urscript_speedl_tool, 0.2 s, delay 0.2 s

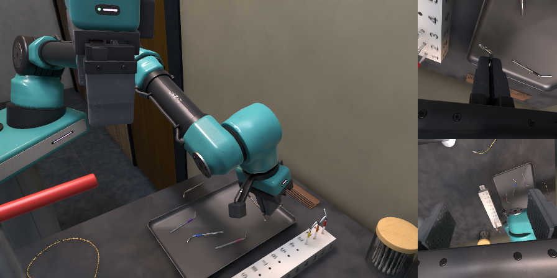R -110 130 303, -13 99 -5, -41 -1 91, 94. L 127 460 481, 27 96 5, -69 16 70, 2. Camera 530, 0 53 85, 100 0 0

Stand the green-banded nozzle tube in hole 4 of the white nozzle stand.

speedl(in_tool([0.000, 0.000, 0.000, 0.00, 0.00, 0.00]), a=5) # right
rq_move(1) # right
speedl(in_tool([0.006, -0.030, -0.043, 0.50, 1.19, -1.16]), a=5) # left
rq_move(254) # left
